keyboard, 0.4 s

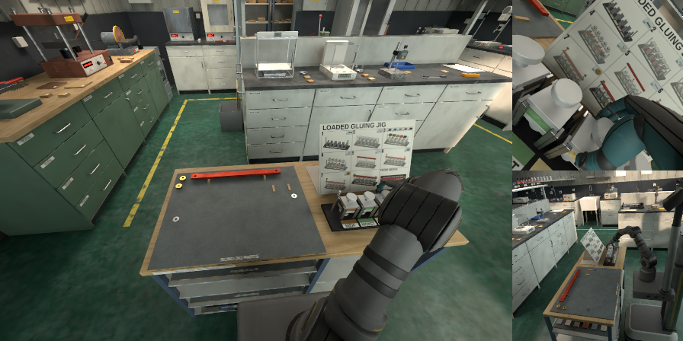R 477 547 456, -1 100 -1, -10 1 100, 46, tips 12 10 104, 17 69 105, 3 69 105. Base. Camera 632, 0 67 75, 100 0 0

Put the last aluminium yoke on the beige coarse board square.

> w1 z10 thumb 0 -11 0 index 0 10 0 middle 0 7 0
